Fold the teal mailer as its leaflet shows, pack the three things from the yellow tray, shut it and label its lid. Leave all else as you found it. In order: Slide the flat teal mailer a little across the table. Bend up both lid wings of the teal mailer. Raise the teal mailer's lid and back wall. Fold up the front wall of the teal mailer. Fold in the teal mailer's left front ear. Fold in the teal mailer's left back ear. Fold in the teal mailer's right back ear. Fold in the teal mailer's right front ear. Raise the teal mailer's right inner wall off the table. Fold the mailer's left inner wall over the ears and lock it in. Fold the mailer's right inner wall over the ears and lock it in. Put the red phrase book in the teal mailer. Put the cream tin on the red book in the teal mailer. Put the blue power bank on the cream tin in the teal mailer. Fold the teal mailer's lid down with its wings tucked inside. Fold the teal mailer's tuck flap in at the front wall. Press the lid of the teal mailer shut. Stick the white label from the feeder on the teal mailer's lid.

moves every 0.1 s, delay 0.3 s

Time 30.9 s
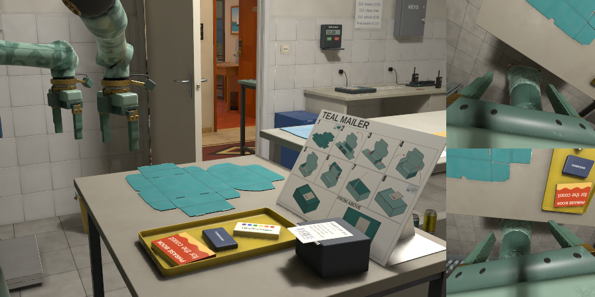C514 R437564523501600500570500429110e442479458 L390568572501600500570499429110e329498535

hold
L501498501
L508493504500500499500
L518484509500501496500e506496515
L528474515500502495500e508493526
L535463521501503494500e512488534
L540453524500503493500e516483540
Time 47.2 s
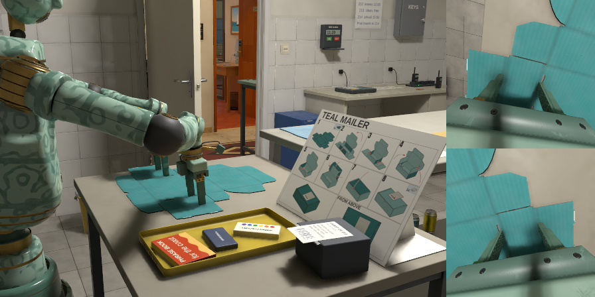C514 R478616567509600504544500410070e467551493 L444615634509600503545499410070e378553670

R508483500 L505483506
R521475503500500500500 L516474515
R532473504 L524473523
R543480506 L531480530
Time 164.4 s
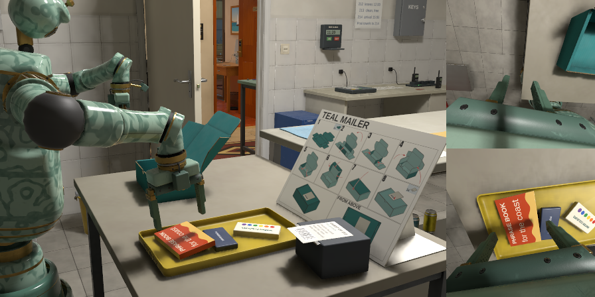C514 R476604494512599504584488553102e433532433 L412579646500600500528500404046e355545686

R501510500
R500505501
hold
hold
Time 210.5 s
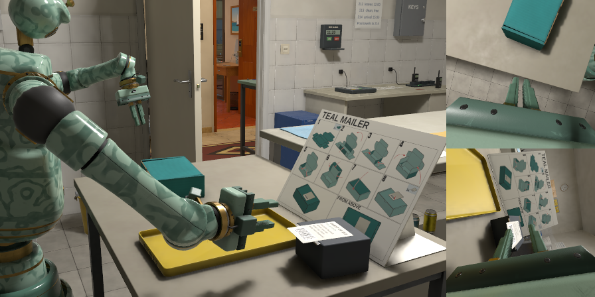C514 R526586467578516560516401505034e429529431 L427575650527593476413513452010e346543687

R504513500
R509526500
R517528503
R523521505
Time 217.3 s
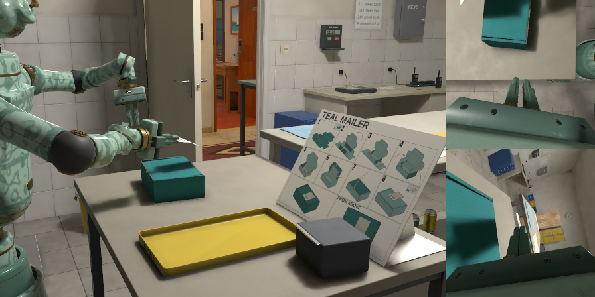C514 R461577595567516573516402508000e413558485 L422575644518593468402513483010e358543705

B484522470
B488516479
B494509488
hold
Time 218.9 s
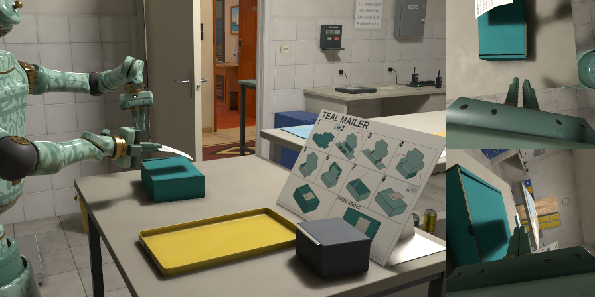C514 R452583589576516563517402506000e388563486 L434579631516593467402513487010e378547701

R496514499 L541510467500491499500
R495512499 L541510467500491499500
R495511499 L541509467500492499500
R496510498 L537508470500493499500
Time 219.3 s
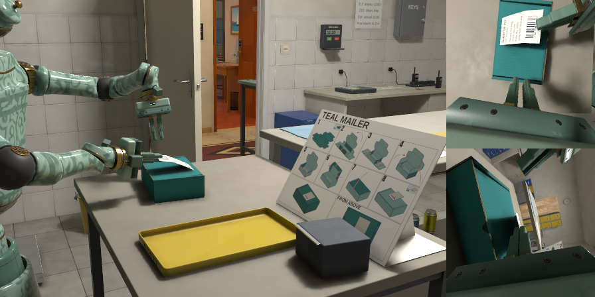C514 R452591589576516563516402506000e386568487 L451583617520593470404512475010e391549684

R497509499e498503500 L531508474500493498500
R498504499 L520511479
L510514482
R499500500 L505518484
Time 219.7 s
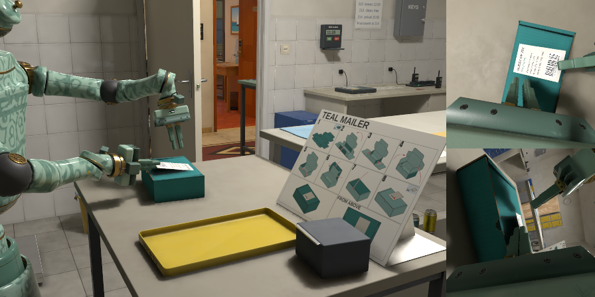C514 R450595588576516563517402505000e384571487 L467588604523593472407512465010e399549666

L504520485
L502518490
L500515496
L499509500
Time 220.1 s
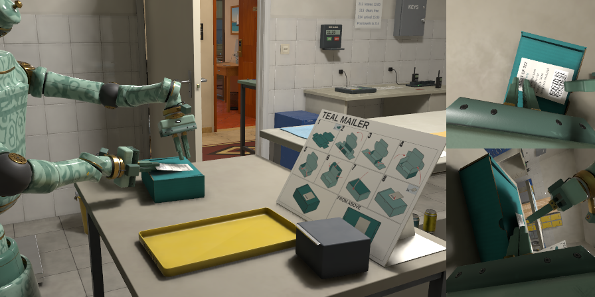C514 R450596588576516563517402506000e384571487 L470595597524593472408513464010e401552657

hold
R499500500500500500500
hold
R499499500500500500510
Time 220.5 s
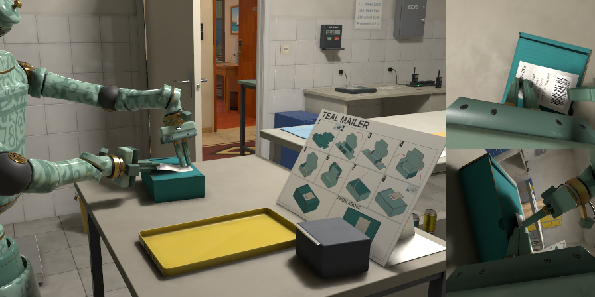C514 R450596588576516563516402506000e384571487 L471597595525593472408514463010e400553656

R499497500
R498496499
R492496495
R485496488
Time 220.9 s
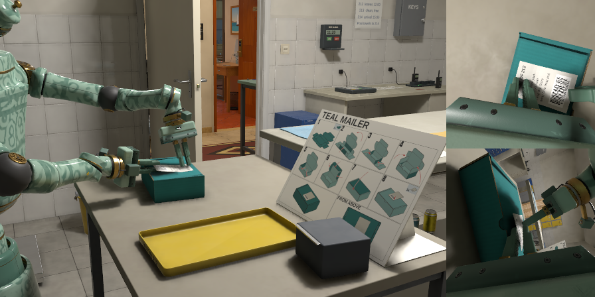C514 R450595588576516562516402506010e384571487 L471597595525593472408514463010e401553656

R478494482
R474490479 L499507500501500501500
R474488479
R477488482 L500506500
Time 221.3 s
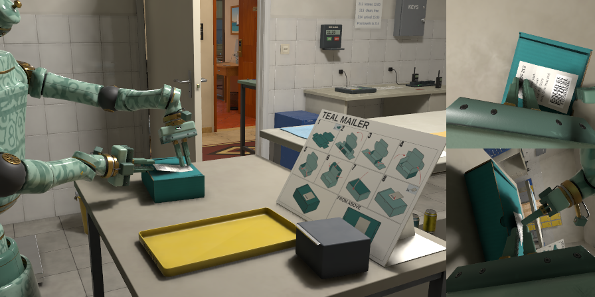C514 R444593583576516562516402506010e380570482 L471597595525593472408514463010e400553656

R487492490 L500501500
R496497497 L497496500
L487494496
L477496493
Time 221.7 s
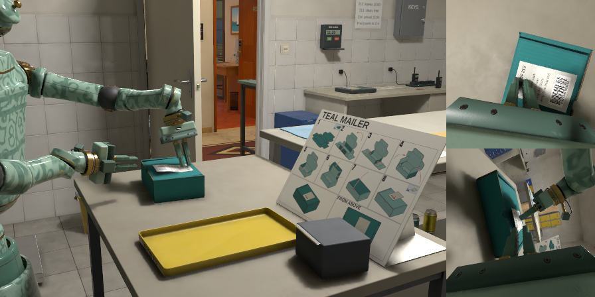C514 R434589576576516562516402506010e375567473 L471597595524593473408513463010e401553656

R499499500 L481503494
L493508498
L499503499
L498495499
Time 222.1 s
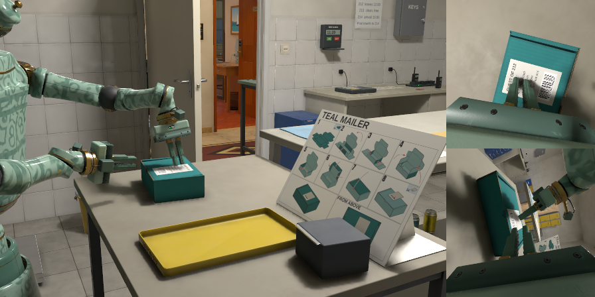C514 R434589576576516563516402506010e374567473 L464597593524593473408514463010e400554660

L487493496
L477496493
L482504495
L493510498
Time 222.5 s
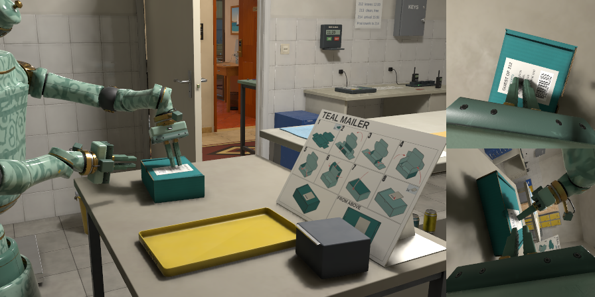C514 R435589576576516563516402506010e374567473 L462596592524593473408513464010e399554661

L499504499
L498494499
L487493495
L477496492
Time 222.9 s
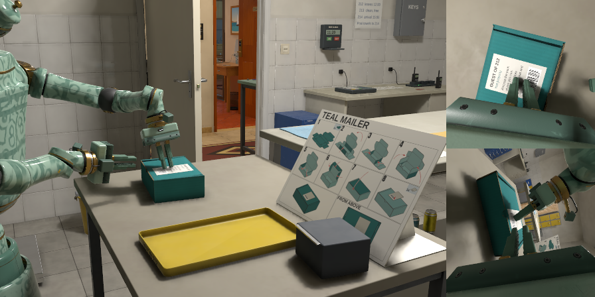C514 R434589576576516563516402506010e374567473 L457598591524593473408513463010e399556662

L482504495
L493511498
L499509500
L500504500
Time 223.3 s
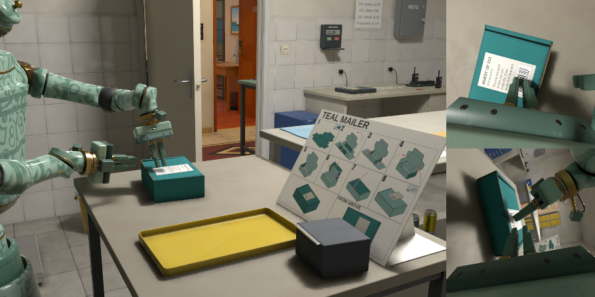C514 R434589576576516563516402506010e374567473 L451597589524593473408513463010e398556664

hold
hold
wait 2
R505494492500500500540 L499493503
R510487483500500500540e498483487 L497482508500500500540
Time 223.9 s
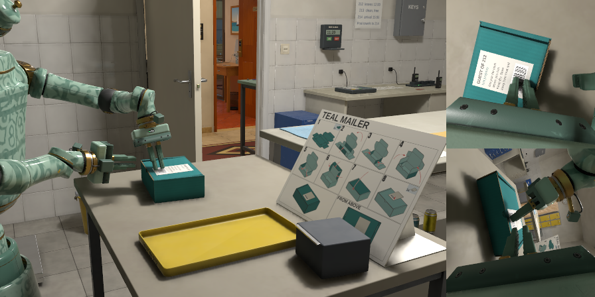C514 R434589576576516563516402506010e374567473 L451598589524593472408513463010e398557664

R515480475500500500540e495475482 L493473519500500500540
R516478471500500500511e492474481 L487472530500500500540
R515479473 L484475539500500500517
R512485479 L482479544
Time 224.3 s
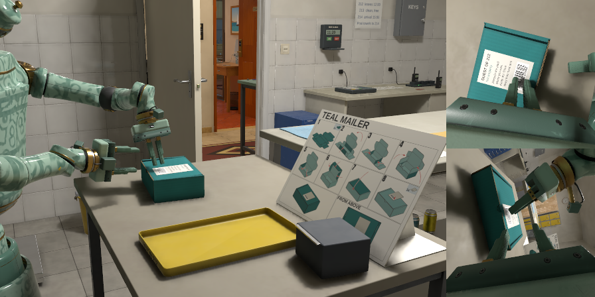C514 R438584570576516563517402506059e373561468 L449592593524593472408513463043e398553669

R507491489 L482481545
L482481544
R500499500 L484483539
L487487531
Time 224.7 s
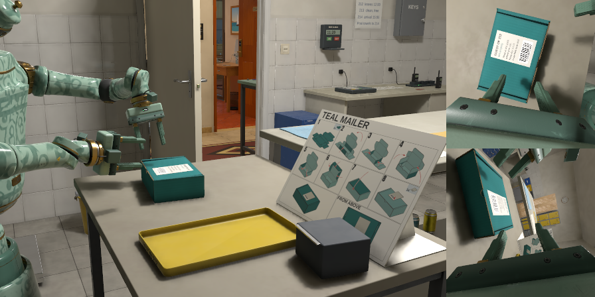C514 R444578561576516563517402506060e370554463 L442583610525593472408514463060e391548686

L492492518
hold
hold
hold
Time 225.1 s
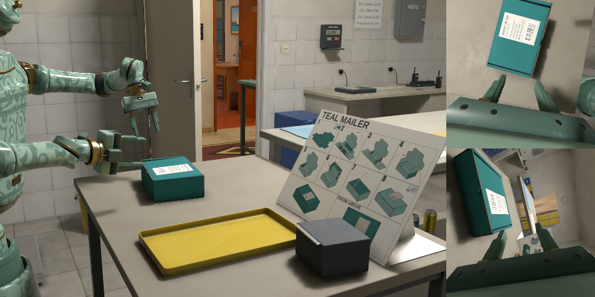C514 R444578561576516562516402506060e370554463 L437577623524593472408513463060e383545696

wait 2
L500499500
L500498501
hold
L499499500
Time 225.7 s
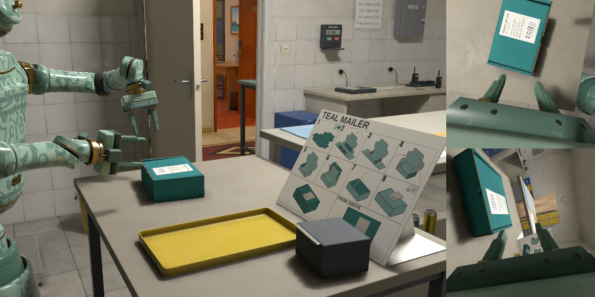C514 R444578561576516562517402506060e370554463 L437577623524593473408513464060e383544696

hold
hold
hold
hold
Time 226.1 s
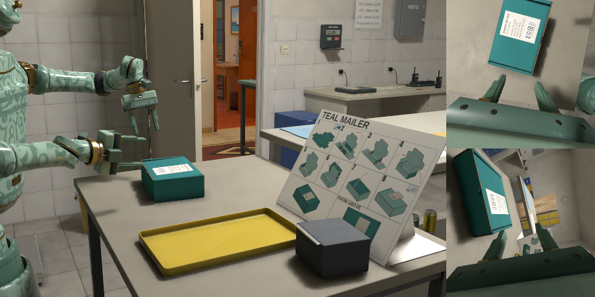C514 R444578561576516562517402506060e370554463 L437577624524593473408513464060e383544696

hold
hold
hold
hold
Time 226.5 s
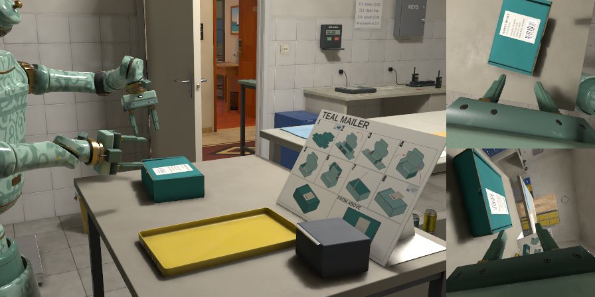C514 R444578561576516562517402506060e370554463 L437577624524593473408513464060e383544696

hold
hold
hold
hold
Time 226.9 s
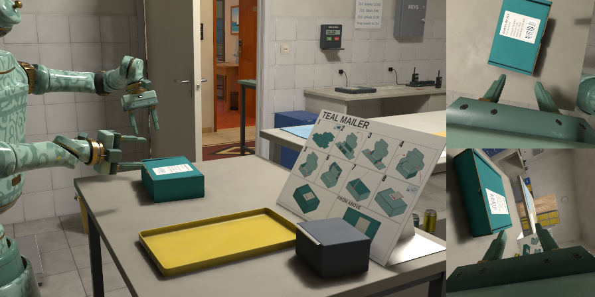C514 R444578561576516562517402506060e370554463 L437577624524593473408513464060e383544696

done
